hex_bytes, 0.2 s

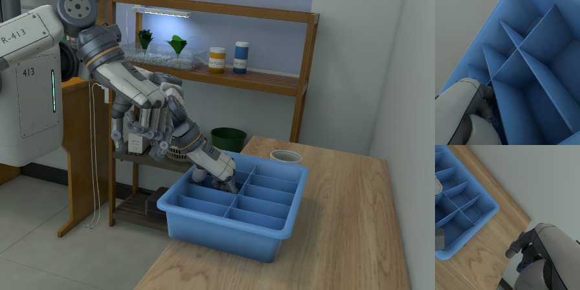R -102 247 626, -1 100 -9, 99 0 -14, 33, tips 15 13 125, 15 80 125, 6 43 74, -10 40 66, -21 39 59. L 35 434 819, 9 97 24, -96 2 29, 38, tips 15 -10 124, 15 -83 125, 7 -43 75, -10 -40 66, -22 -39 60. Camera 460, 3 35 94, 100 -9 0

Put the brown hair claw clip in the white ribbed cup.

800800800800800800A7A8008008008008008008008008008008008008008008008117FB83B8008008009B0800800800800800800800800800800800800800800800
